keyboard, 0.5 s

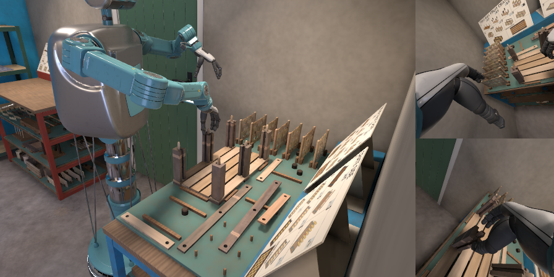R 13 466 1085, -2 100 -1, 59 2 81, 50, tips 15 14 125, 21 79 126, 4 79 126. L 2 294 1364, 0 100 0, -99 0 13, 96, tips 15 12 123, 21 -106 124, 4 -106 125. Base. Camera 655, 1 43 91, 100 -2 0

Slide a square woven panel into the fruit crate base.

R> d14 r61 s55 e17 l1 x1
